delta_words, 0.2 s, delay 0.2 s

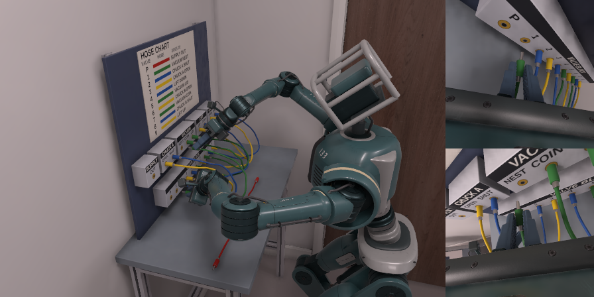R -116 557 1153, -75 66 -8, 29 43 85, 13. L -150 705 1080, -49 58 65, 27 -61 75, 12. Base. Camera 1618, -2 44 90, 100 5 0

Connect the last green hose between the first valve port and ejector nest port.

R left 5 down 7 away 2 tipaway 0 close 12 L right 2 away 9 tipaway 0 close 12
